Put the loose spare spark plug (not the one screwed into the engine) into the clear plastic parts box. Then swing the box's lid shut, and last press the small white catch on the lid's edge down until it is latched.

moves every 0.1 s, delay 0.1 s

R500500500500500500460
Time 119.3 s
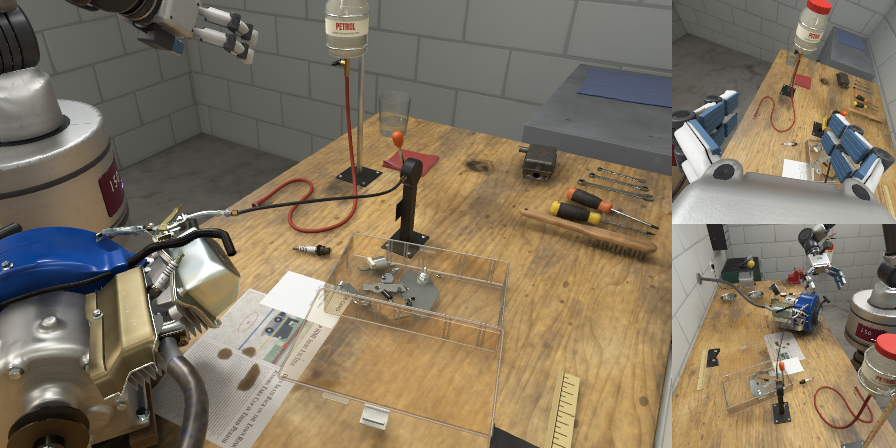C534 R452552454536555575590499457120e377474453

R503507501500504500460
R508519502500509500460
R513531504500514500460
R516539505500518500460
R518543505500520501460
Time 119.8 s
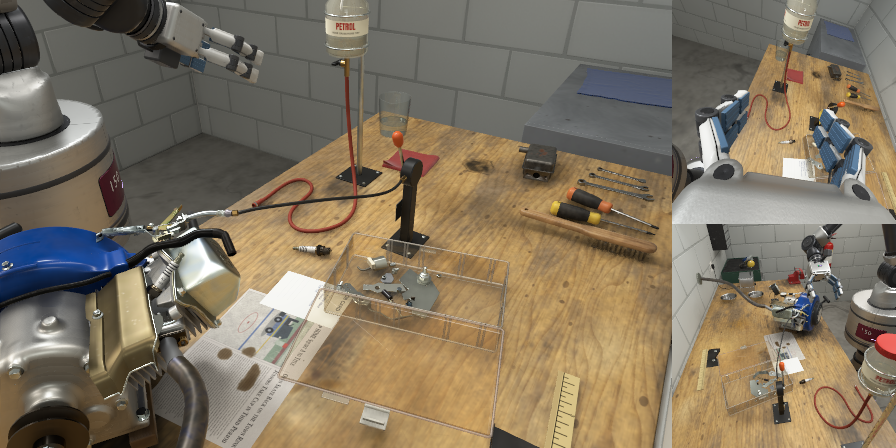C534 R457563455549555568581499442090e378475453

R518544505500521501460
R518544505500521501465
R518543505499521501500
R519541505499521501500
R520539506499521501500
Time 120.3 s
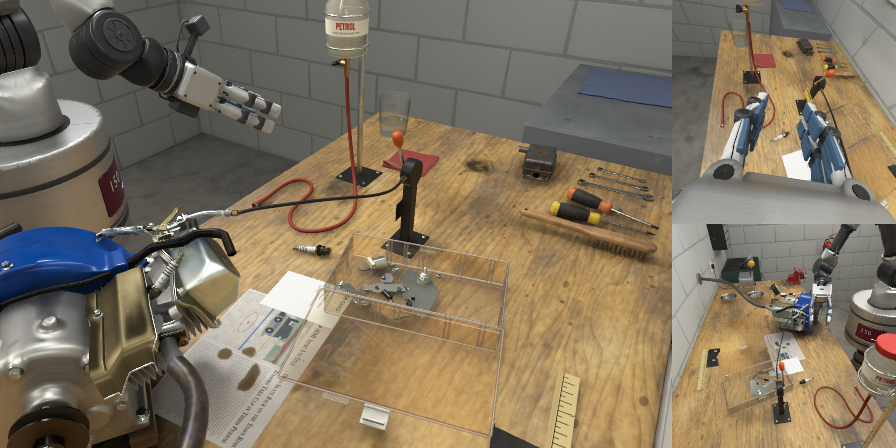C534 R466584458569556546556500417046e387478452

R521536507499521502500
R523533507499521502500
R524529507499521502500
R524527507499520502500
R522522507499518502500
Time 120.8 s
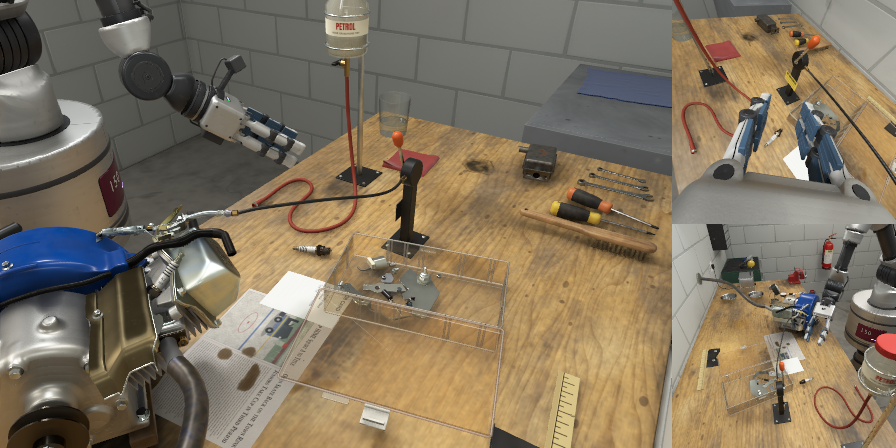C534 R478600461579559520524501403045e401485458

R517518506499514502500
R511511503499509501500
R506505501499505500500
hold
R502500501500501500500
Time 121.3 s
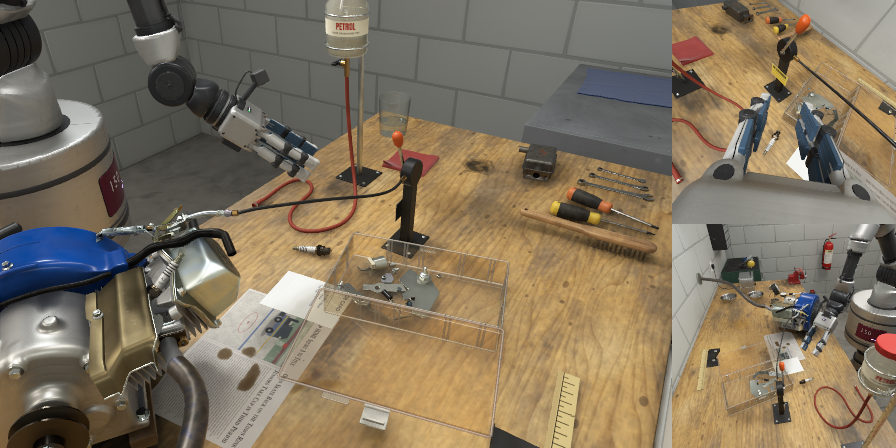C534 R483606462580560507509500400045e408489464

hold
hold
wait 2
R500504500e500504499
R500511500e500511499
R500520500e501519499
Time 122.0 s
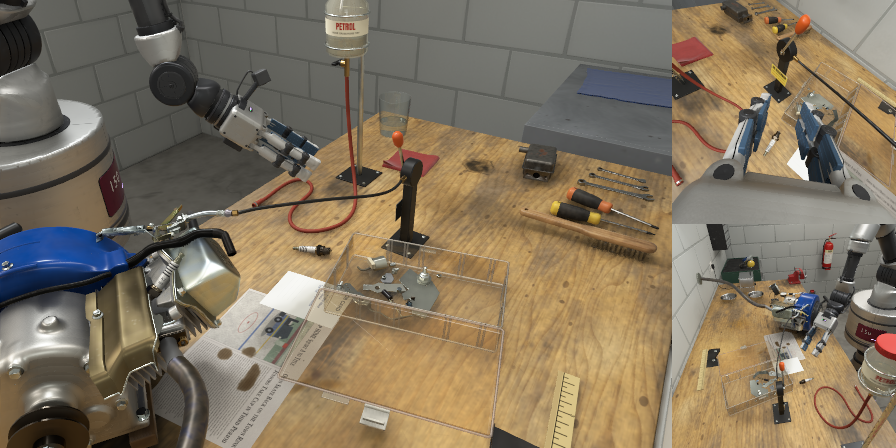C534 R483607463579560507509500400045e408491464

R500525500e503524499
R500525500e503525499
R500523500e501523499
R500523500e500523499
R500523500e500523499
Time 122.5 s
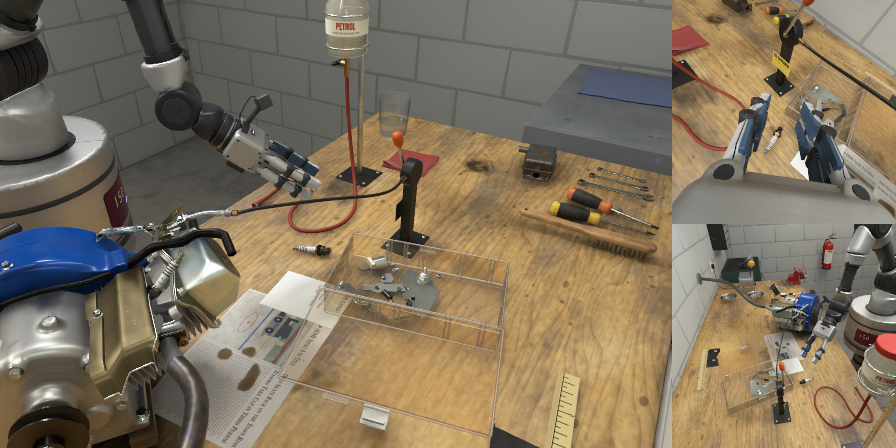C534 R483619463580560507509500400045e409503464

R500522500e500522500
R500522500e500522500
R499522500e500522500
R500521500e499522500
R500519500e497520500
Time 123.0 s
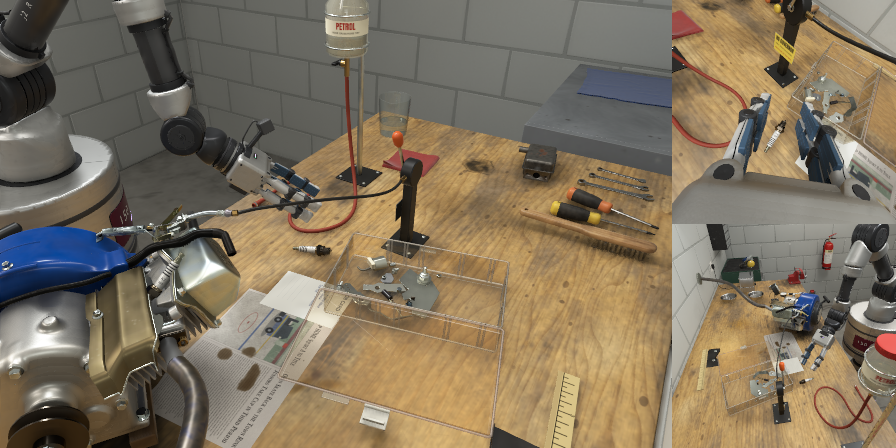C534 R483630463580560507509500400045e409514464

R500513500e494515501
R500506500
hold
hold
hold
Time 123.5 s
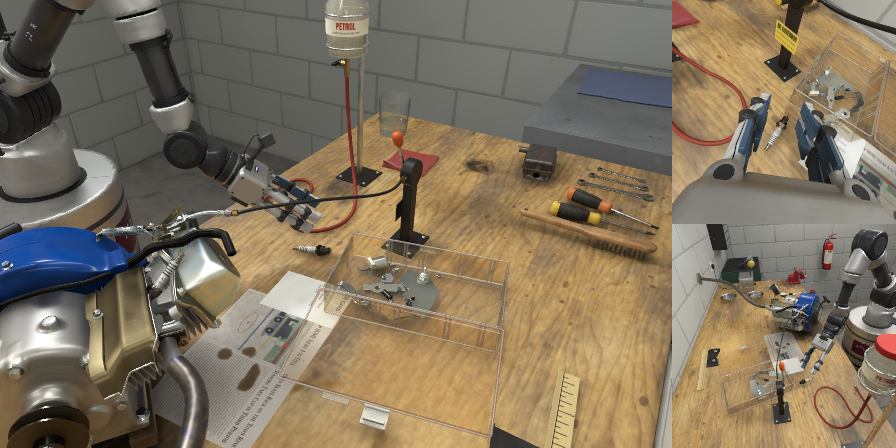C534 R483634463580560507509500400046e408518464

hold
R501502499
R506513497
R512524496500501500500
R514531496
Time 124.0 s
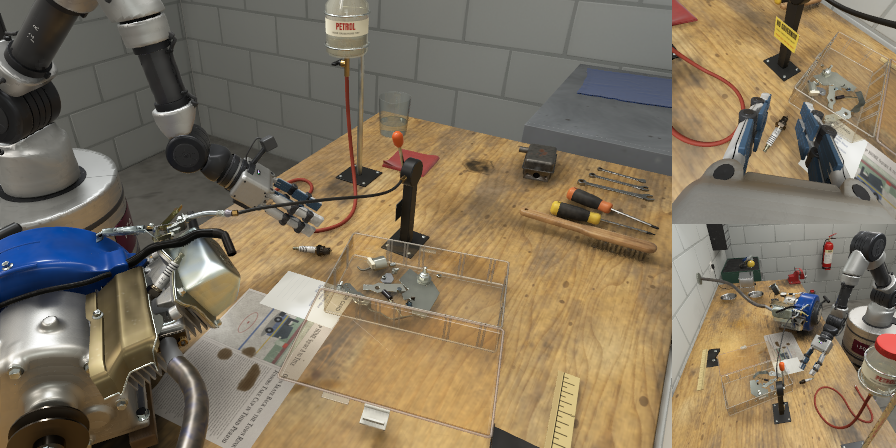C534 R485639462579560507508500400045e412522463

R512530498
R508527500500501500500
R506522501
R504515501
R502507500
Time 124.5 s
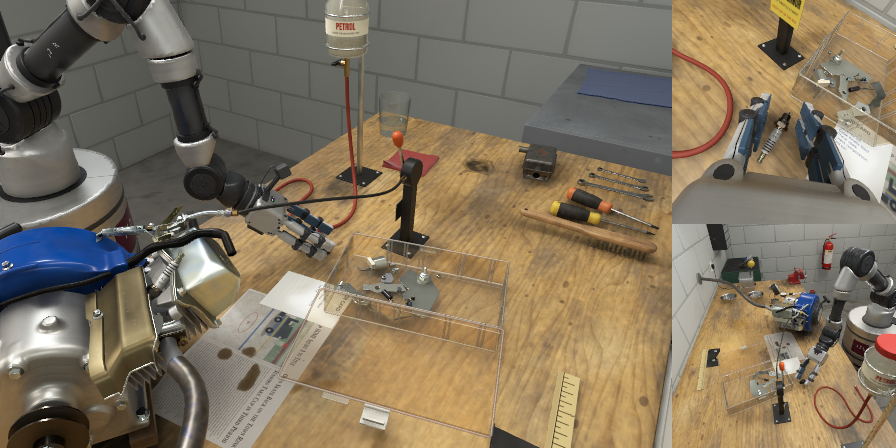C534 R490651461580560506507500400046e421533462

hold
hold
hold
R500500500500500500460
R500500500500500500460
R500500500500500500460
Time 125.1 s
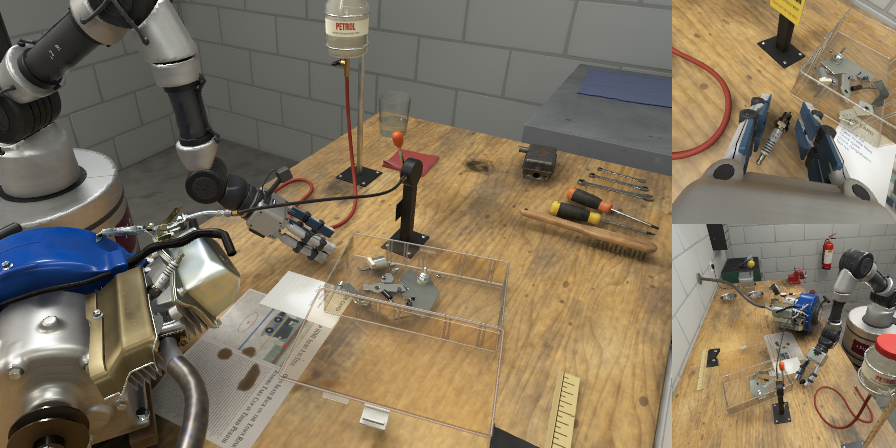C534 R490652461580560506507500400039e421533462

R500500500500500500461
hold
hold
hold
hold
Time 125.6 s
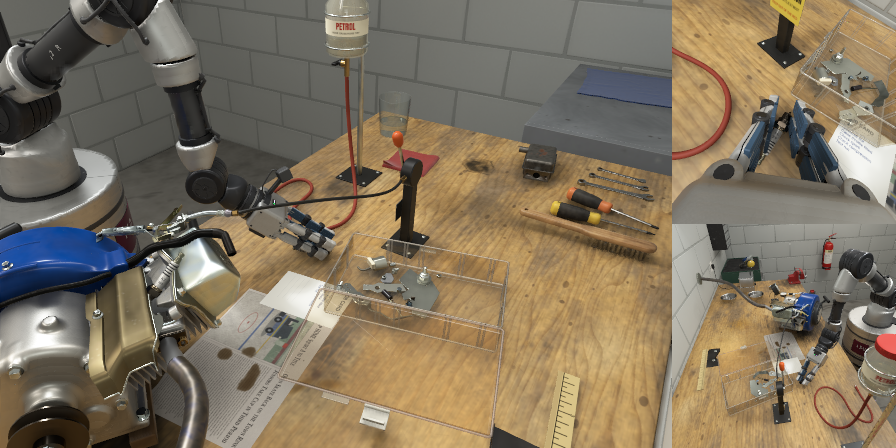C534 R490652461580560505507500400023e421533462

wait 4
R500492500
R499476500499499499500
R499459500497498498500
R498449501496497498500
R499443501495497497500
R500442501495498496500
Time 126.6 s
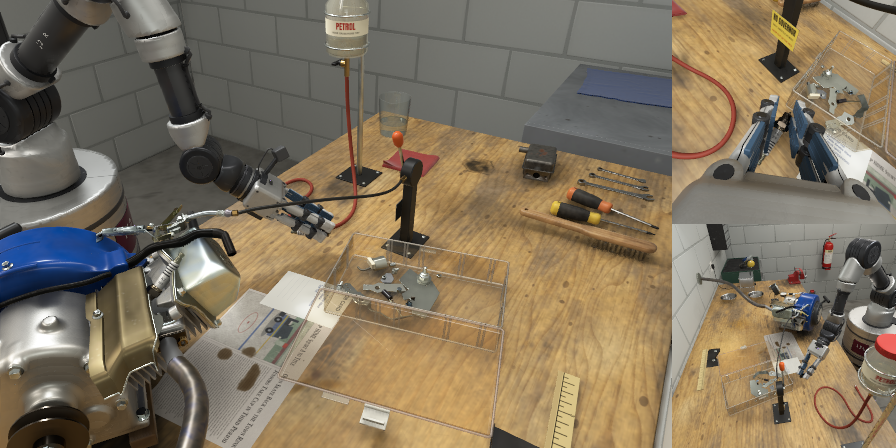C534 R489635461581559505510496401023e408518465

R502442500496498496500
R504442498497498496500
R509444493499499496500
R517447488503500497500
R525458483506500499500
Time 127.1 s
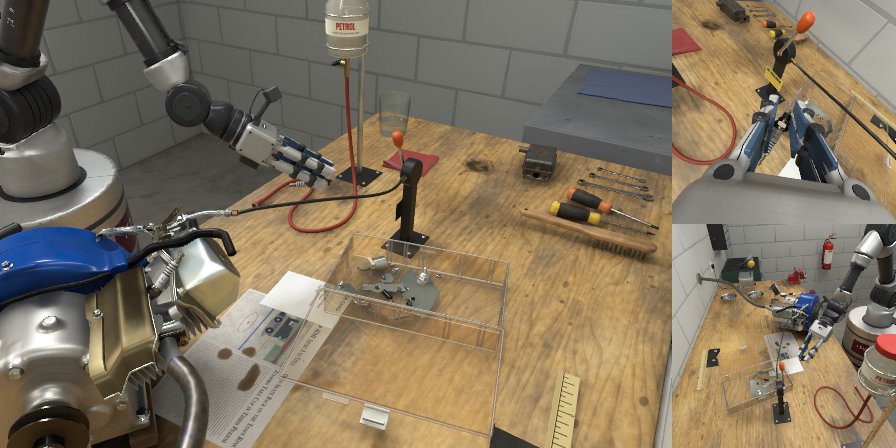C534 R492606460584553505512490401023e390505468

R531473478508502502500
R534486475509503504500
R535495475508504505500
R535499474506506505500
R535500475505507505500
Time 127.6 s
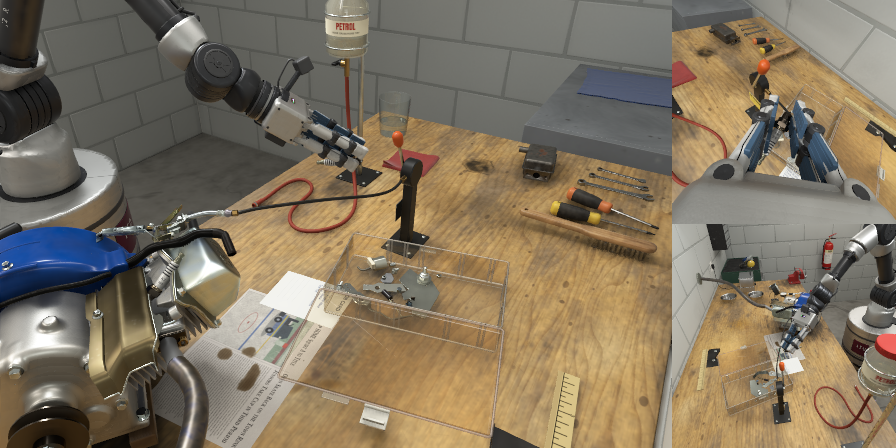C534 R507596449582557509508504400023e395509463

R539500473504506504500
R543499470504502502500
R545503468503499502500
R545509468502497503500
R540522472501498507500
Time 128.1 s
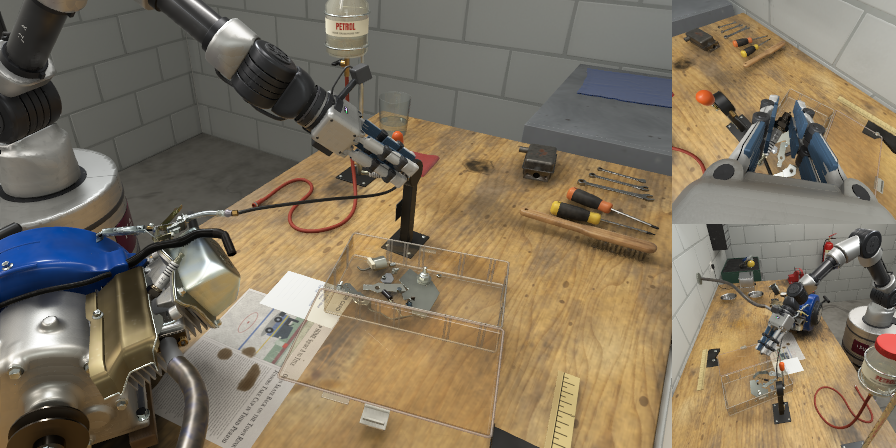C534 R528597434578562509503510401023e411524454

R532537478500499511500
R523549484498502514500
R517556488495504515500
R513556491494505514500
R509554494493505511500
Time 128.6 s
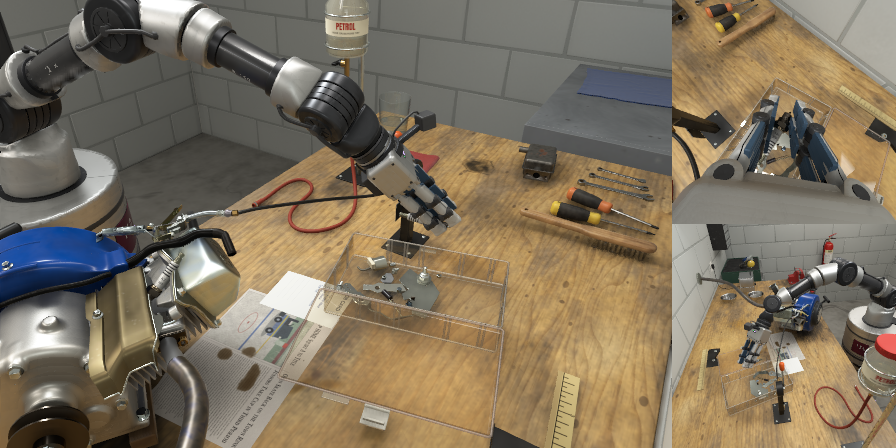C534 R541618424563577505499507400023e427551449

R506549495494505507500
R503545498496503504500
R502540500
R500535501
R500525501
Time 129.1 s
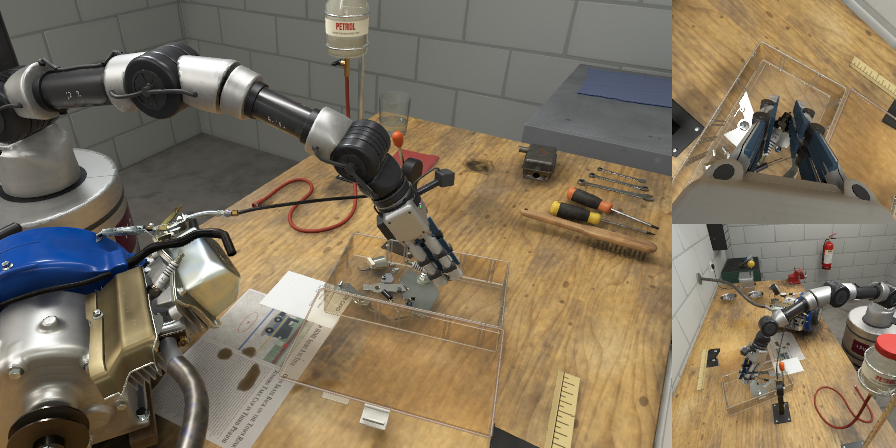C534 R544641422556583496494500400023e433568450

R500514500
R500505500
hold
hold
hold
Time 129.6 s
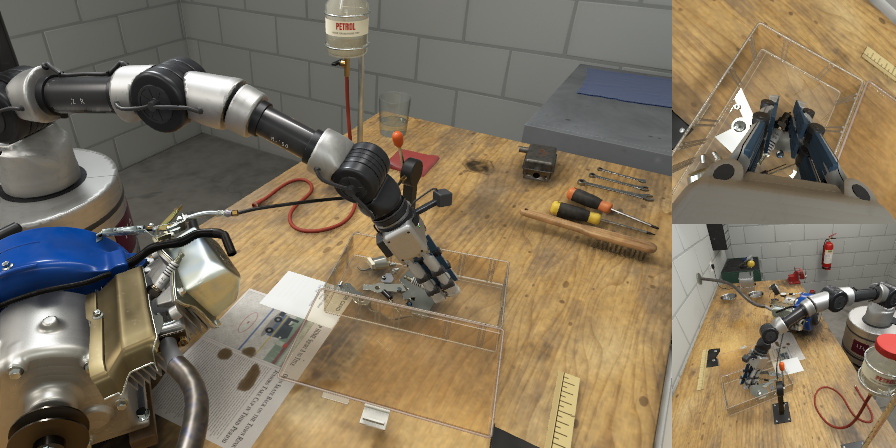C534 R544646422556583497494500400023e433570450

hold
R500501500
R500504500
R500506500
R500506500
R500505500
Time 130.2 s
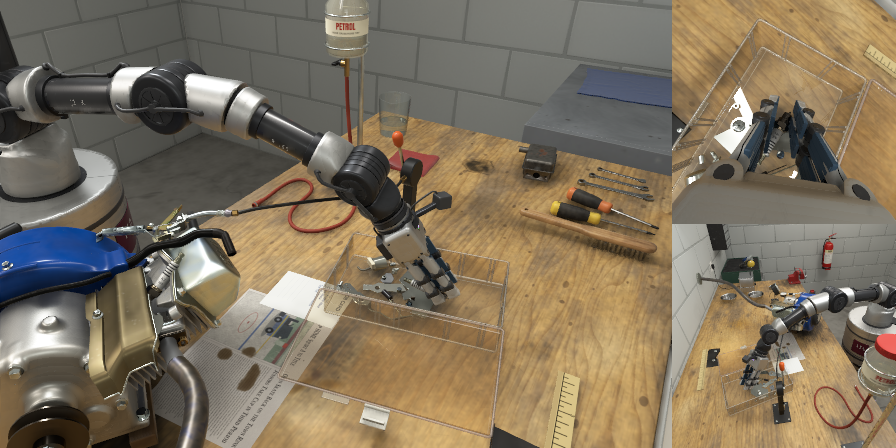C534 R544648422556583497494500400023e433571450

R500505500
R500506500
R500506500
R499506500500501500500
R500506500
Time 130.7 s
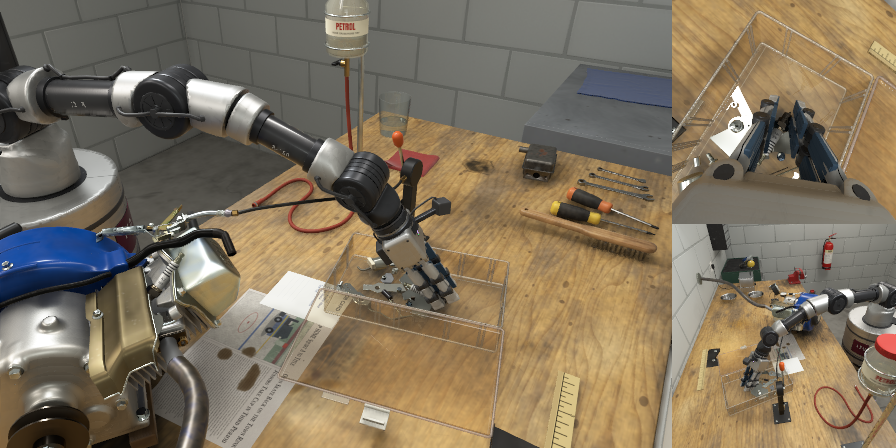C534 R544651422556583496493500400023e434573450

R500505500
R500500500
hold
hold
hold
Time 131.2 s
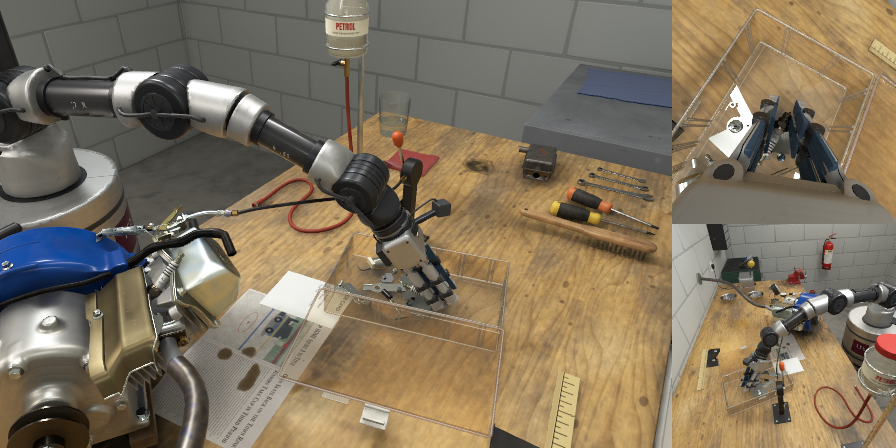C534 R544651422556583496493500400023e434573450

hold
hold
R500500500500500500521
hold
hold
hold
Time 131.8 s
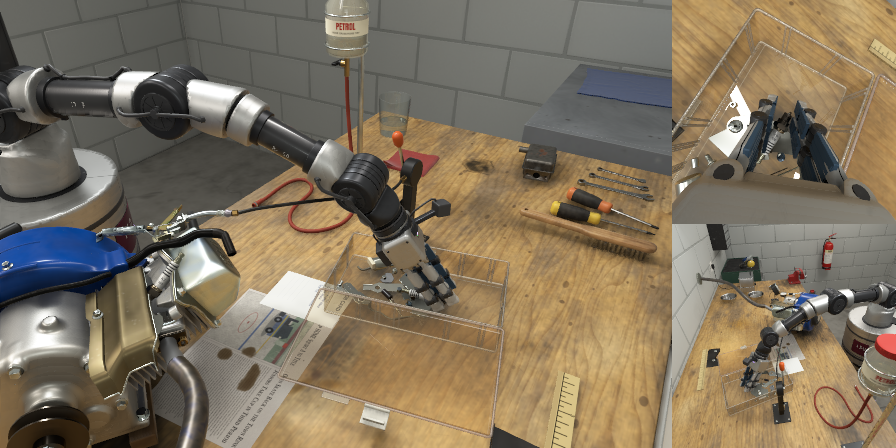C534 R544651422556583496493500400031e434573450

hold
hold
hold
R500493500
R500483500
R499476496499500499500
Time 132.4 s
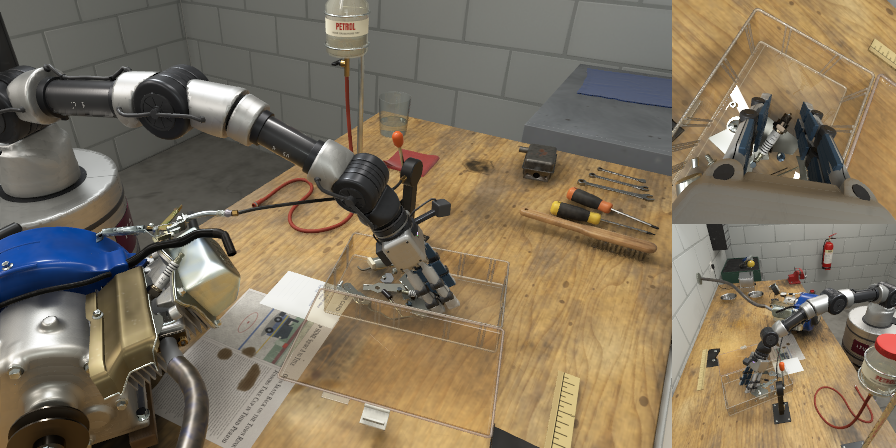C534 R544649422556583496493500400044e433571450

R497478491497499497500
R495486484496499495500
R494494480495499494500
R495500482496500496500
R497501486498500498500
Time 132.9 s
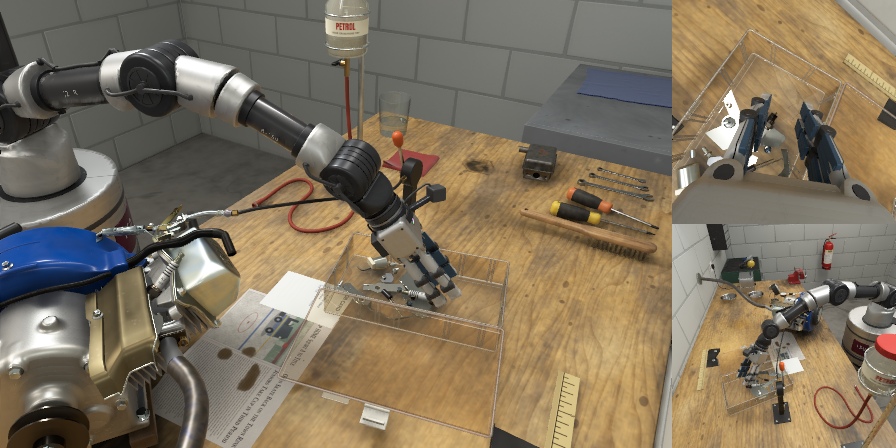C534 R542642416561579492494495400044e431562447

R498500488
R497500487
R497500486
R497500482
R496501480
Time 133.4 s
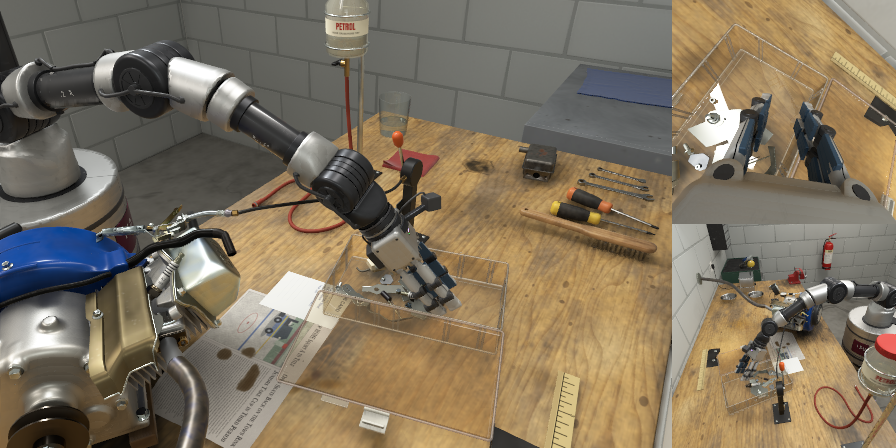C534 R541642409562578491494494400043e430563444

R496501480
R496501481
R496501481
R496500480
R497500481
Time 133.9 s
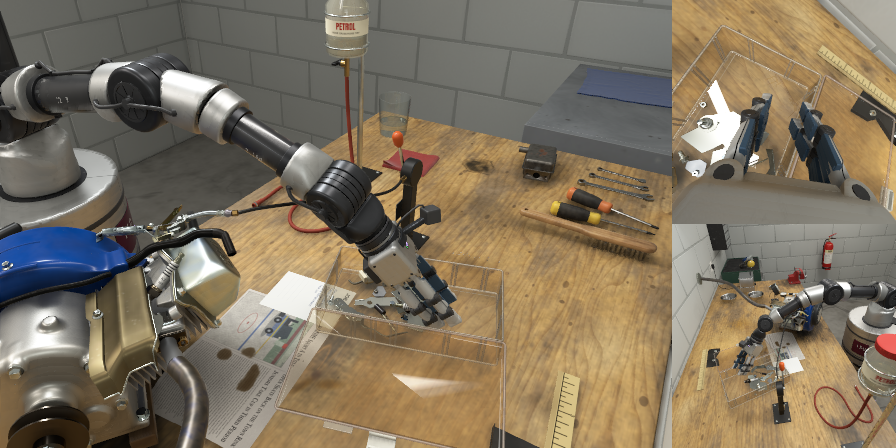C534 R539642401562578491494494400043e429567440

R497501481
R497501482
R497501486
R499501492
hold
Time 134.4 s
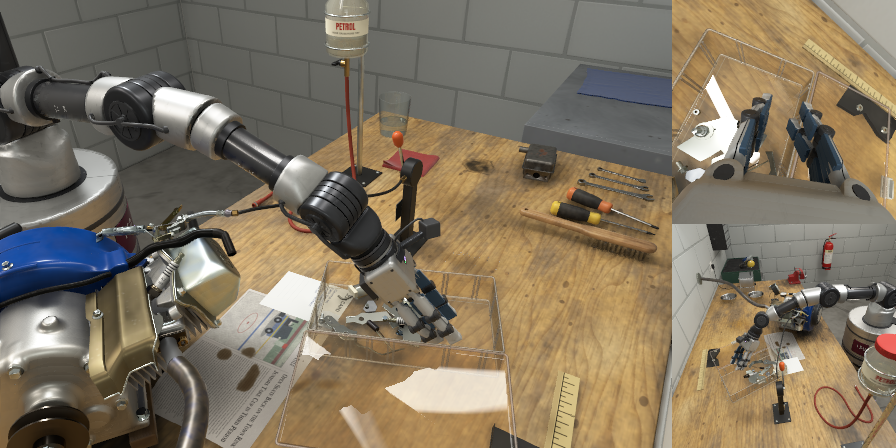C534 R537642392562578491494494400042e427572436

hold
R500500500
hold
hold
R501500499
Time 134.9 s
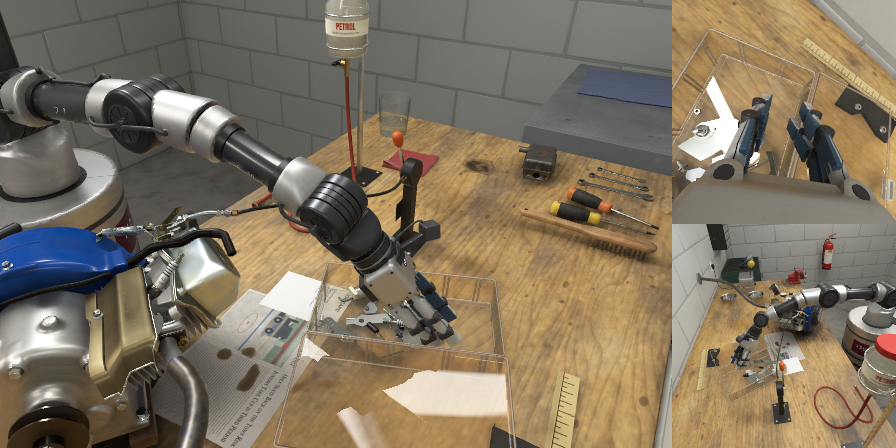C534 R537642392562578491494494400042e427573436

R503500496499500498500
R504500493498501495500
R505501492498501494500
R504500492498501495500
R503501494499500497500
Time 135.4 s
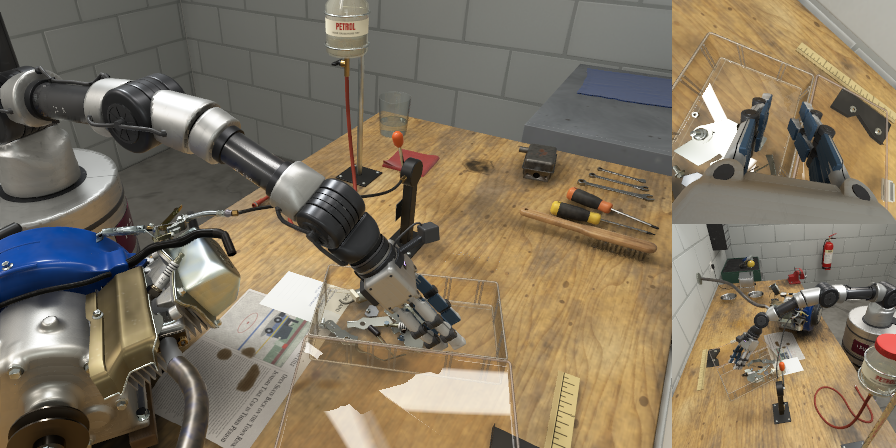C534 R539642389566574489492492401043e427573435

R502500497500500498500
hold
hold
R501497506
R503493513
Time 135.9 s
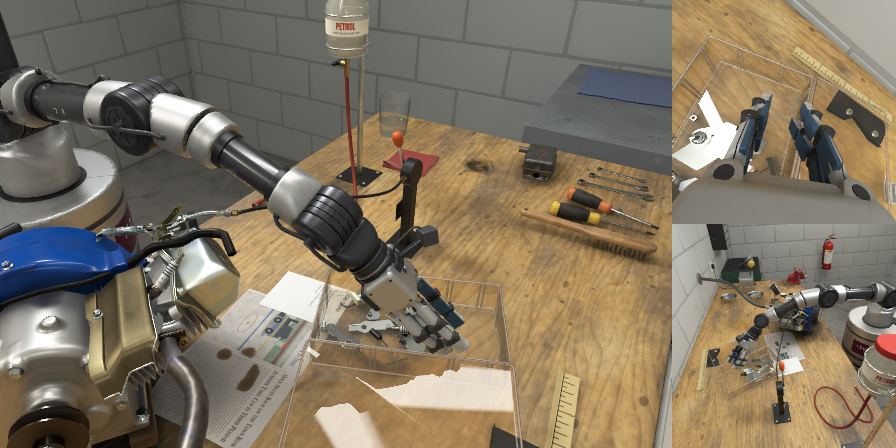C534 R539642388568572489492492401043e427572435

R503480514
R503468509500501500500
R505456502503504500500
R505454498505507501500
R494460490508510502500
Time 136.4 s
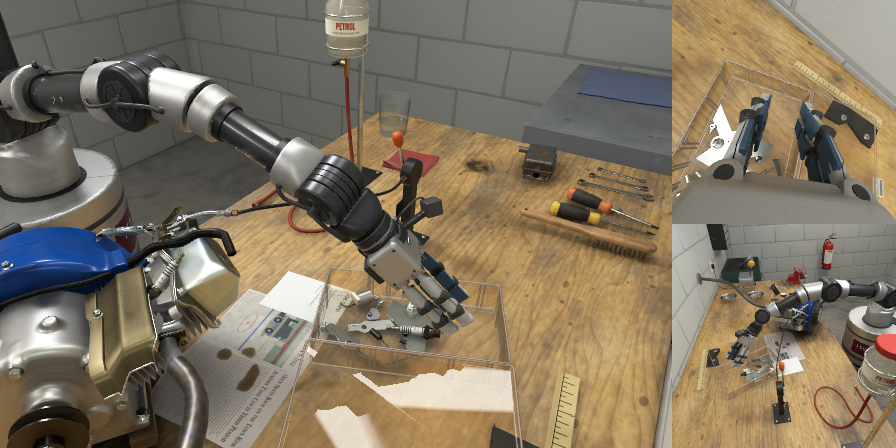C534 R541628392568572488489494401044e427564438

R478472483510513502500
R464483477511515502500
R459490476511515502500
R456495475511515502500
R455495475511514502500
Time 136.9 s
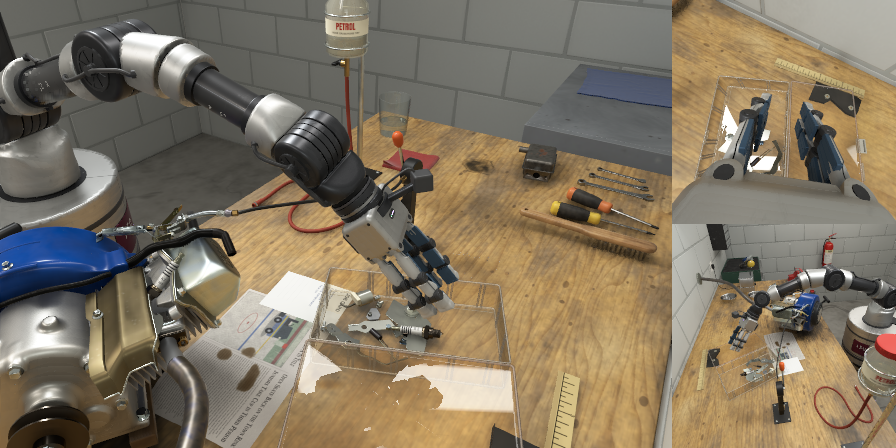C534 R527617383562577486466510407044e418548434

R455495475512514502500
R457494476511515502500
R457495475511515502500
R459494477510514502500
R466496481509511502500
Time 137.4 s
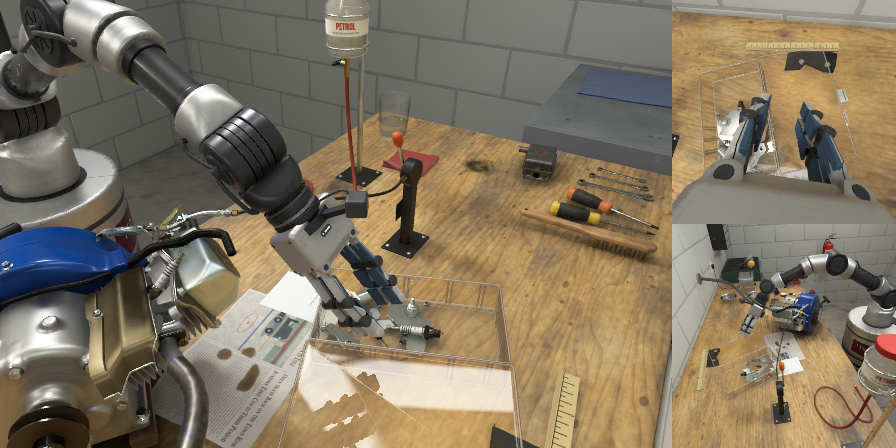C534 R505614371557581486443526422044e407537429

R475497486506508502500
R486499492504505501500
R493500496
hold
hold
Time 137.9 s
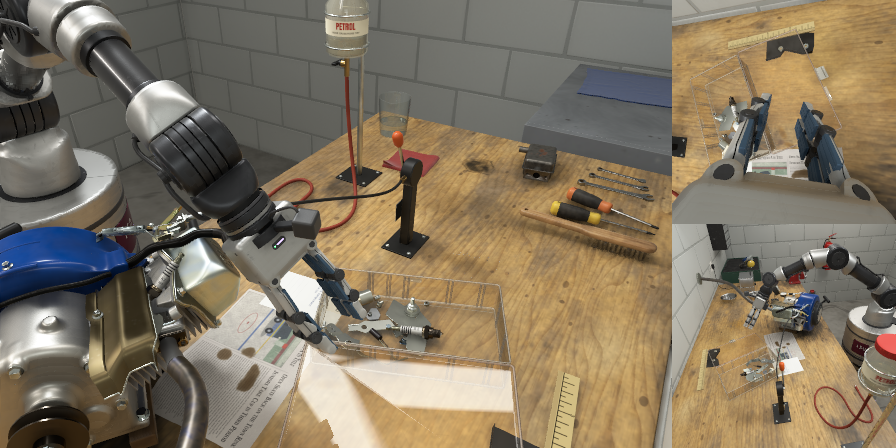C534 R496613366554583487435532431044e404535428

hold
hold
R498507496501501501540
R496515491501501501540
R495521488502502501540
R495521488502502501540
